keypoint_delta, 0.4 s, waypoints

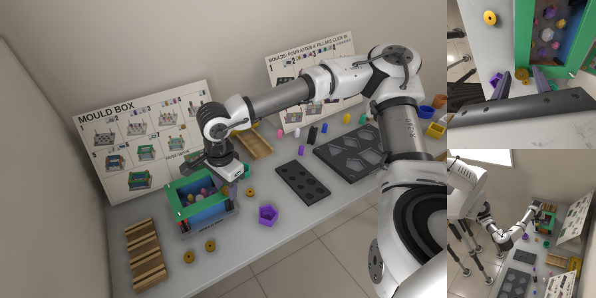R -48 492 377, 0 100 0, -66 0 75, 45. Base. Camera 597, -7 67 74, 99 11 0

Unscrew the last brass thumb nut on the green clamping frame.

R500502500470500534529500466 B500500500
